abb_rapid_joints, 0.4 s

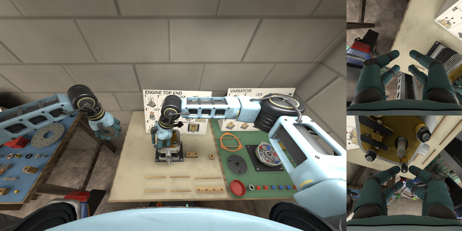R joints 80 18 -95 101 -91 68 56, 362 70 1025, -15 29 -94, -90 -44 0, 16, tips 18 -15 131, 19 16 131, -19 11 128, -19 -10 129. L joints 78 74 -87 121 -97 85 -17, 398 286 1051, -1 0 -100, 43 -90 0, 19, tips 19 18 131, 19 -17 131, -19 -17 131, -19 17 131. Torso joints 832. Base. Head 0 52. Camera 129 2 1526, 62 0 -79, 0 -100 0
T_ROB_R: MoveAbsJ [79.5,17.9,-94.6,101.4,-90.6,68.2,56.0], vmax, fine, tool0;
T_ROB_R: g_MoveTo 15.6;
T_ROB_R: Set_thumb [18.4,-15.4,130.7];
T_ROB_R: Set_index [18.6,16.4,130.6];
T_ROB_R: Set_middle [-18.6,10.9,128.3];
T_ROB_R: Set_ring [-18.6,-9.7,128.6];
T_ROB_L: MoveAbsJ [78.5,73.7,-86.5,121.5,-96.6,85.4,-16.6], vmax, fine, tool0;
T_ROB_L: g_MoveTo 19.2;
T_ROB_L: Set_thumb [18.5,17.9,131.1];
T_ROB_L: Set_index [18.6,-17.5,130.8];
T_ROB_L: Set_middle [-18.6,-17.5,130.8];
T_ROB_L: Set_ring [-18.6,17.1,131.0];
Set_torso [832.3];
Set_base [0.0,0.0,0.0];
Set_head [-0.1,51.6];

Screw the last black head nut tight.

T_ROB_R: MoveAbsJ [80.0,6.6,-94.1,85.0,-79.8,86.8,-9.2], vmax, fine, tool0;
T_ROB_R: g_MoveTo 16.6;
T_ROB_R: Set_thumb [18.4,-16.3,130.7];
T_ROB_R: Set_index [18.6,16.5,130.5];
T_ROB_R: Set_middle [-18.6,15.9,130.3];
T_ROB_R: Set_ring [-18.6,-15.9,130.6];
T_ROB_L: g_MoveTo 19.6;
T_ROB_L: Set_thumb [18.5,18.6,131.2];
T_ROB_L: Set_index [18.6,-17.8,130.7];
T_ROB_L: Set_middle [-18.6,-17.8,130.9];
T_ROB_L: Set_ring [-18.6,17.4,131.1];
Set_base [0.2,0.0,0.0];
